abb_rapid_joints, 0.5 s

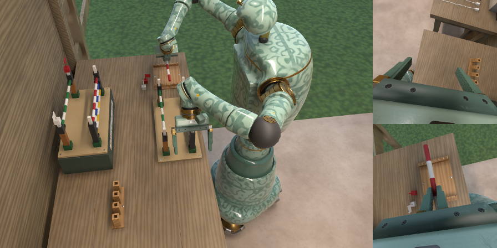R joints 123 48 -129 116 -133 114 116, 427 -348 164, 0 -51 -86, -100 1 -1, 11. L joints 139 56 -121 120 149 -140 17, 396 367 293, 1 50 -87, 100 -1 0, 110. Torso joints 350. Base. Camera 517 1054 1188, -9 -67 -74, -99 14 0
T_ROB_R: MoveAbsJ [123.3,48.0,-128.9,116.1,-133.4,114.0,115.8], vmax, fine, tool0;
T_ROB_R: g_MoveTo 10.8;
T_ROB_L: MoveAbsJ [139.4,56.3,-121.2,120.0,148.9,-139.9,17.5], vmax, fine, tool0;
T_ROB_L: g_MoveTo 109.5;
Set_torso [349.5];
Set_base [0.0,0.0,0.0];

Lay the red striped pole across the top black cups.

T_ROB_R: MoveAbsJ [124.4,33.0,-117.3,116.9,-123.8,124.2,123.2], vmax, fine, tool0;
T_ROB_R: g_MoveTo 6.5;
T_ROB_L: MoveAbsJ [139.5,56.3,-121.2,120.0,148.9,-139.9,17.4], vmax, fine, tool0;
Set_base [-0.1,0.0,0.0];
